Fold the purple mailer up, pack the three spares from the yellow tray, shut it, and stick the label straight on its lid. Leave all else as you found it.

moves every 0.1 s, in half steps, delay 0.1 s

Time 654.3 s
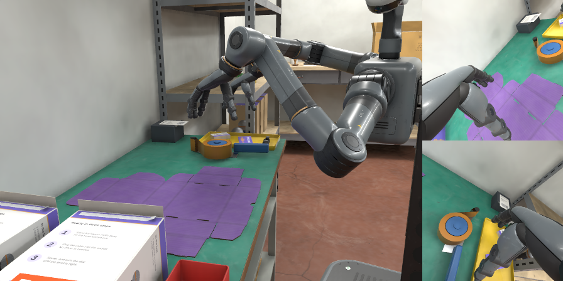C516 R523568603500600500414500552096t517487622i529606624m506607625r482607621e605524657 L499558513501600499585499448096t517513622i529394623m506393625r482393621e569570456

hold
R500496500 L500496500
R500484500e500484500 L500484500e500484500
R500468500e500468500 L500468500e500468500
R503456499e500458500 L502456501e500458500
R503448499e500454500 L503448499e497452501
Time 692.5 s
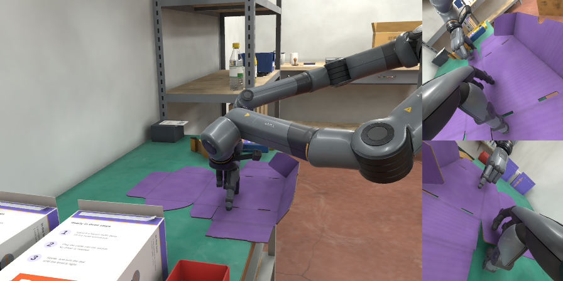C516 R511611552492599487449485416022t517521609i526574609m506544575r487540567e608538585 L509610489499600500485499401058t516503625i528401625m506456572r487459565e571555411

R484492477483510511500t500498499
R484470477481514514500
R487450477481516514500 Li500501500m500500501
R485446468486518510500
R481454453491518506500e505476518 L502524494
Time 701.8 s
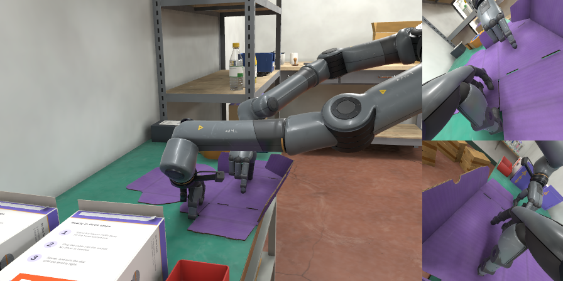C516 R521609515499600500459499409059t514496624i528599625m506544574r487541566e601530580 L486614478501599511491511401024t517482607i526426609m506456575r487460567e561546428

L501508503
hold
Lt501499501
L501504506
L502494508
L502484511
L504476512
L504472515t501497499
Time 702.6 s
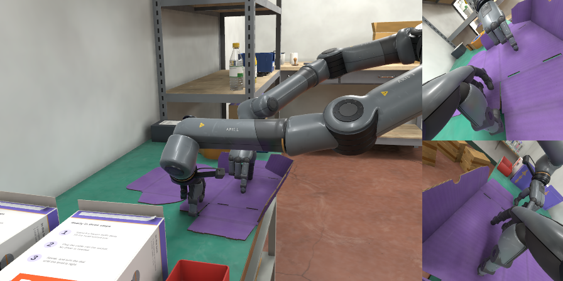C516 R521609515499600500459499409059t514496624i528599625m506544574r487541566e601530580 L486612479501599511491511401026t517484609i526426609m506456575r487460567e562546426

L506472521
L508472524t502496498
L508474527t502495498
L511478531
L510480535t502494498e499496494
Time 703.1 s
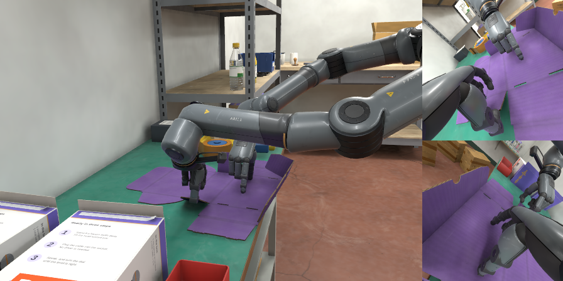C516 R521609515499600499459499409060t514495624i528599625m506544574r487541566e601530581 L487603482500599511491511401026t517484608i526426609m506456575r487460567e563547422

L509488533t502494498
Lt502494499
hold
Lt500496500
hold
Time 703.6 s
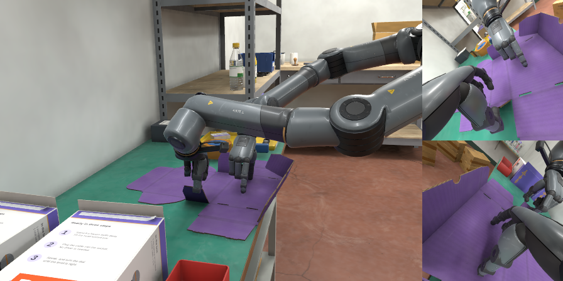C516 R521609515499600499459499409060t514495624i528599625m506544574r487541566e601530580 L489599485500599511491511401023t518481606i526426609m506456575r487460567e562545421

L497514498t500496501
L489514476t499497501
L484534463t499498502
L481566456t499500501
L486572474504498498500t500503500
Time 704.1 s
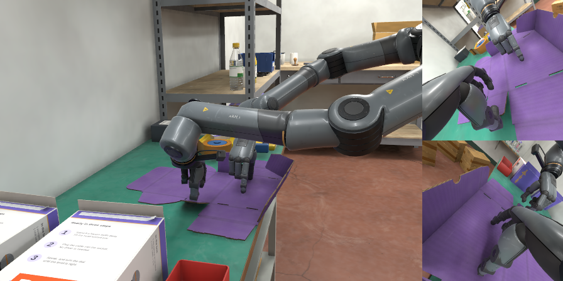C516 R521609515499600500459499409059t514496624i528600625m506544574r487541566e601530580 L486607478501599512491512401020t518478608i526426609m506456575r487460567e562545423

R507524504 L495546504508496498500t500503500
L501516524514494500500t500503500
L501502527519492501500
L499482526522490500500
L502458526523486498500
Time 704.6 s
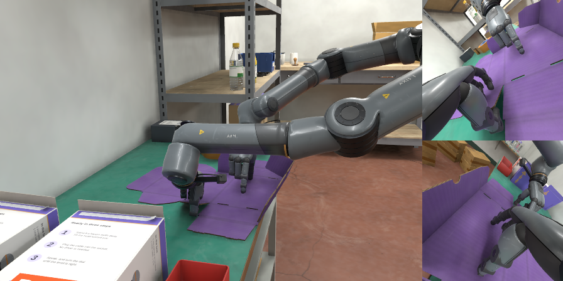C516 R521609515499600499459499409060t514495624i528599625m506544574r487541566e601530580 L486611483501597526497526404024t517481608i526426609m506456575r487460567e563549425

L503446531520482499500
L509450540514482500500
R507524507 L514462555509482501500e522520467
R507524507498500499500 L517478562504482501500e517516478
L517496564500482500500
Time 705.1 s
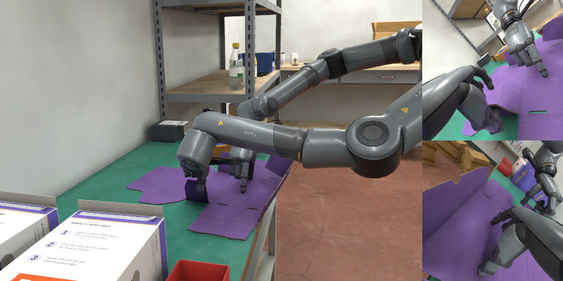C516 R521609515499600499459499409060t514495624i528599625m506544574r487541566e601530580 L489599493495593537512537408024t517482608i526426609m506456575r487460567e569554415

L516514563496482499500t500499500
L514528558492484497500
L511538548488490497500
L509544537486496496500
L506544528486498496500
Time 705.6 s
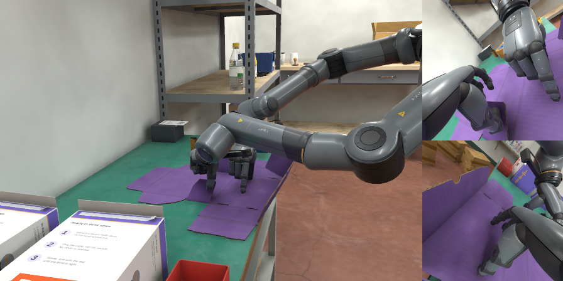C516 R521609515499600499459499409060t514495624i528599625m506544574r487541566e601530580 L493605507492595529524530408024t517482608i526426609m506456575r487460567e571558417

L503536517489498498500
L501518510496500499500
hold
L497504501
hold
L495498497498504499500t500506502i501494503
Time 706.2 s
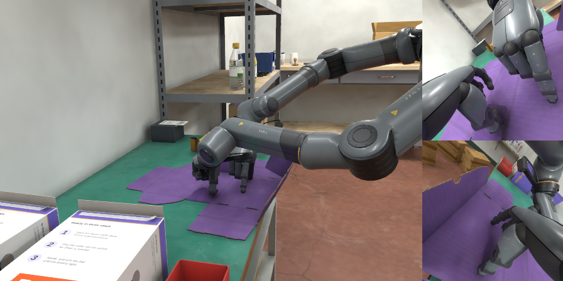C516 R521609515499600499459499409060t514495624i528599625m506544574r487541566e601530581 L494610510494597524525524406024t517481608i526426609m506456575r487460567e570558422

R507522504501500498500 L492486494496514499500t500514510i501489510
R507522504502500497500 L488476492496520499500t500521515i501488514
R505520503503500495500 L487472491496522499500t500516512
R505516503505500496500 L487470477494522498500t501508506i500497505
R506514502 L489466459494522498500t501501501i500498501
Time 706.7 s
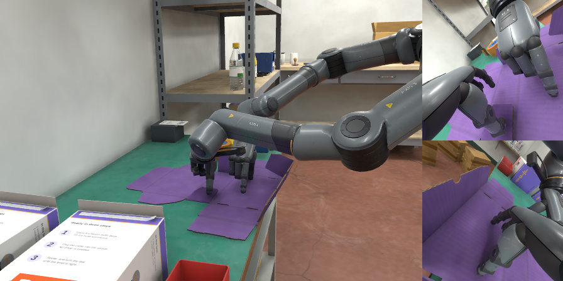C516 R521609516500600500459500409061t516495624i529601625m506544574r487541566e601530580 L492605508497598521511521403050t517501622i527413623m506456575r487460567e565552425

R507512500504498498500t501500500 L493456442494516498500t500497501i500498501
R508512498505496496500i500496501m500500499r500500499 L503438437t499496499
R511512495505494496500 L522438438500496500500t499496499
R514512493504490498500 L547454440503486499500e538504396
R517512489504486498500 L565468442504480501500
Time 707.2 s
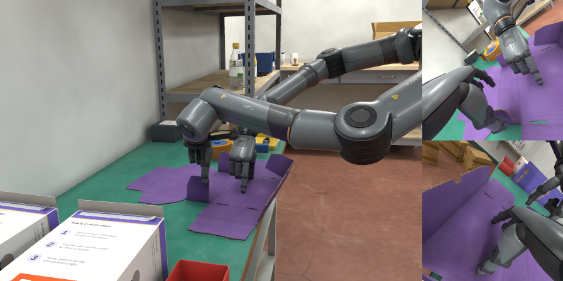C516 R521609515500600501461501408061t516495624i529601625m506544573r487541565e601530580 L494591492499598518505518402047t517497623i527411624m506456575r487460567e568549408

R518512488504486498500 L573474445506478499500
R517512489504486498500 L574478446506478499500
R516514491504488498500 L576484447506480499500
R512514493505492496500 L578490451506480502500
R509518497t501500500r500500501 L580496455506478502500
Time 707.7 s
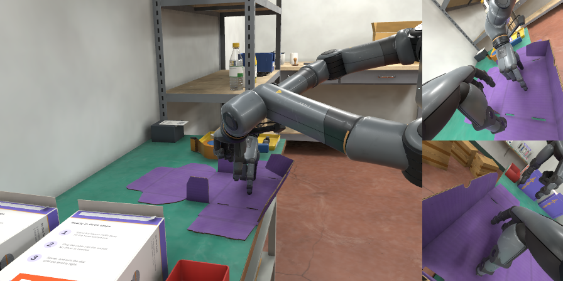C516 R524609513499600500470500405061t516495624i529601625m506544573r487541565e600531580 L511584479494598521523522405047t517496622i527411624m506456575r487460567e583549386

R508520498m500500501 L584500457506478499500
R508524498 L586506461506480499500
R508526498 L585512466504480501500
R508526498507496497500 L585518470504480501500e606500467
L565516478503484499500e587510481
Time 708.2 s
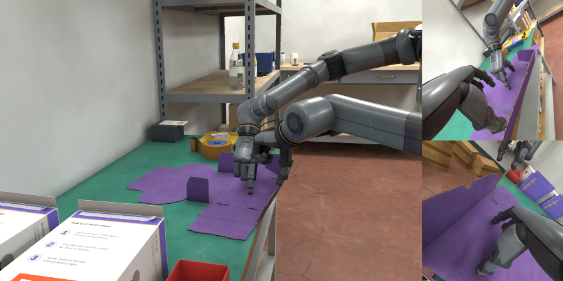C516 R524609513499600499471499404062t517494623i528600625m506544574r487541566e600531579 L534584467487596525541528413047t517496622i527411624m506456575r487460567e608543368

Ri500498500 L529508488503492499500
hold
hold
hold
L497502501498500499500
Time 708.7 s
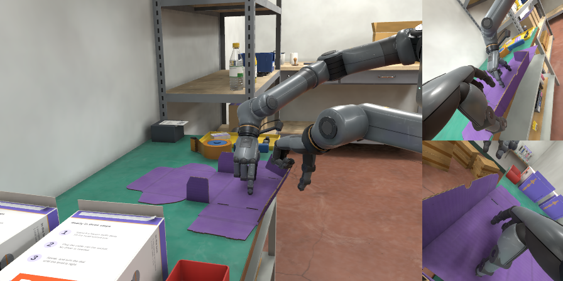C516 R524609513499600499471499404062t517493623i528600624m506544574r487541566e600531579 L543585464485595526548530417047t517496622i527411624m506456575r487460567e620544366

L493506500
L463528502500508500500
R510528499 L436554503500514500500
L435578507500516500500
R507530500 L453586512501518498500
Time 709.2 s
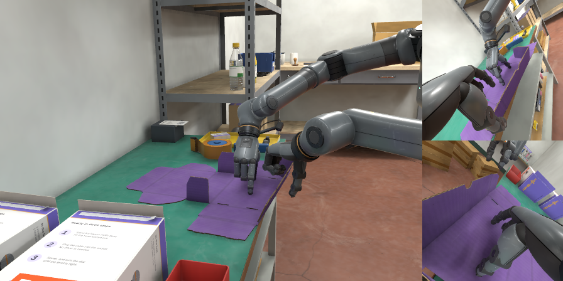C516 R524609513499600499471499404062t517493623i529600624m506544574r487541566e600531579 L534593465487596526542529414047t517496622i527411624m506456575r487460567e609546369

L461550512498518499500
L456506509496516499500
L453488512494514498500
L456488519495514497500
L461494527494516498500
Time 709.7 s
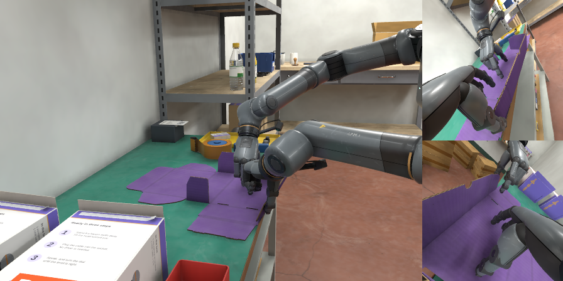C516 R524609513499600499472499404062t517493623i529600624m506544574r487541566e600531579 L525601468492596525529526408047t517496622i527411624m506456575r487460567e599548375

L462498532494520498500
L470500538494520498500
L480500542494520498500t499500500
L488502543493520500500
L495502540493520500500
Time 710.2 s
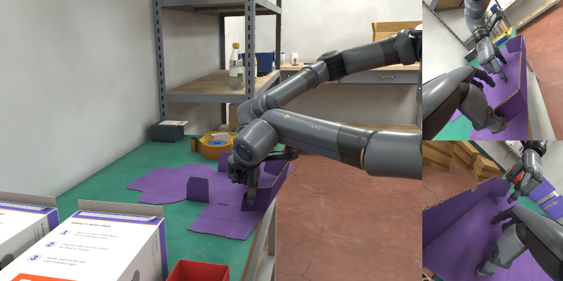C516 R524609513499600499472499404062t517493623i528600624m506544574r487541566e600532579 L517600478498598520511520403047t518497622i527411624m506456575r487460567e583551388

L498502525496512499500t499499500
L498502511498504499500
Lt499499500
Lt499499500
hold
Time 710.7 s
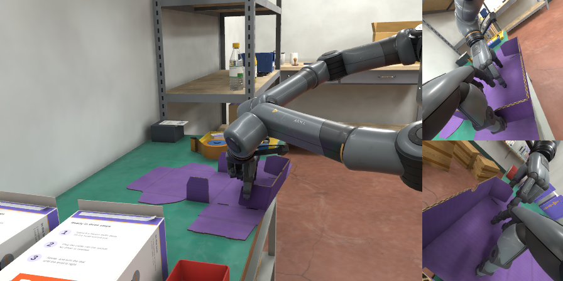C516 R524609513499600499472499404062t517493623i528600624m506544574r487541566e600532579 L518600483499599517503517402047t516497622i527411624m506456575r487460567e580551391

Lt499499500
L496504499
L493506500
Lt500499500
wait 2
R509522501
R508514503507500497500e496490499
R498512511507512497500 Lt501499500
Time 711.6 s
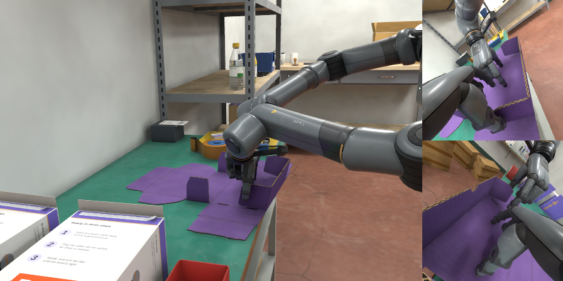C516 R524609513499600500472499404062t517494623i529601624m506544574r487541566e600531579 L517600483499599517503517402046t516496623i527411624m506456575r487460567e580551391

R486512522506526499500 L500500500500502500500
R475512531506534499500 L508498510498510499500t501500500
R473512533503532499500 L514498519496520499500
R482518527503522499500t499499500 L518498527496524499500
R492524516 L522496529496526499500
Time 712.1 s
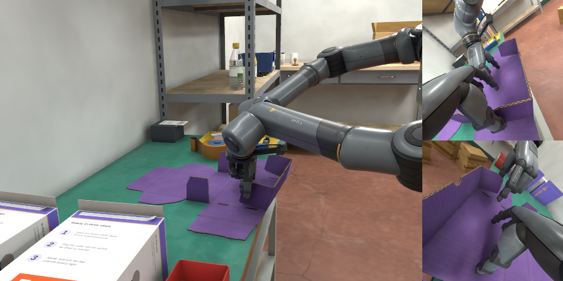C516 R521609517501600500452500412062t518495624i529603624m506544574r487541566e601529581 L519600484501599516496516401047t517496623i527411624m506456575r487460567e579551393

R499526512 L531496530494524501500
L540500534492522502500
L547504531490516501500
L551508524490508501500
R498526511 L549512513t501499500
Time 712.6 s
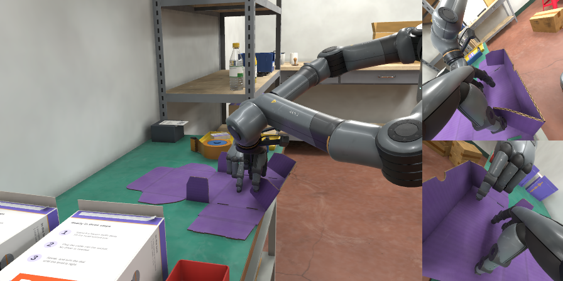C516 R520609517501600500449500414061t519495624i529602624m506544574r487541566e601529581 L529598492502600509476509403047t517497623i527411624m506456575r487460567e575551397

L542516506t501498500
L525512502
hold
L496504502
Lt501499500
